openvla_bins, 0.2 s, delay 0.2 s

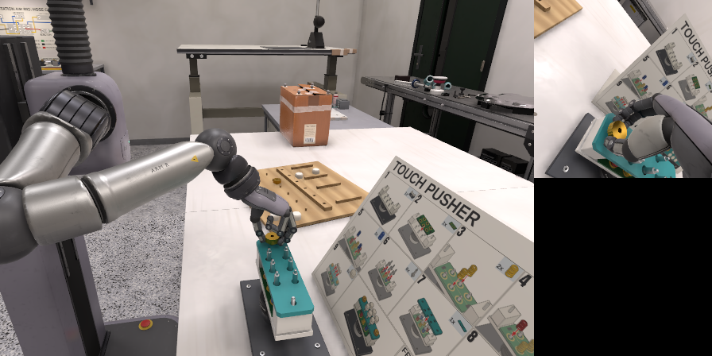R 8 111 642, -3 92 40, 100 1 4, 19, tips 14 25 104, 21 56 105, 5 57 105, -8 36 47. Base. Camera 1220, 2 -92 -39

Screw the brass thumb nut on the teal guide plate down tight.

128 128 128 127 199 158 14 128 128 128 128 128 128 128 128 128 128 128 128 128 128 128
